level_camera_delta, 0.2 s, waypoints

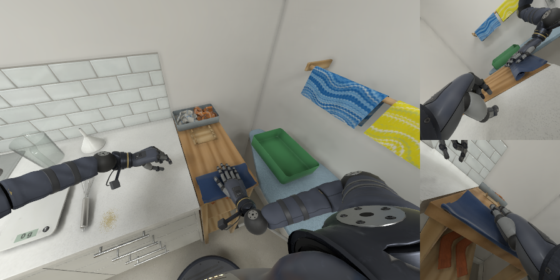R 72 633 309, -14 88 45, -28 -47 84, 29, tips 55 104 74, 26 143 97, 4 153 102, -17 145 97, -40 123 85. L -194 536 368, 45 87 21, -79 50 -37, 17, tips 15 -25 124, 15 -69 125, 6 -44 74, -10 -40 66, -22 -39 60. Base. Head -20 46. Camera 1511, 0 72 70, 100 0 0

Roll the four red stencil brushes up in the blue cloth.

R497502506500500500499t500500500i500500500m500500500r500500500l500500500 L500500500500500500499t500500500i500500500m500500500r500500500l500500499 B500500500
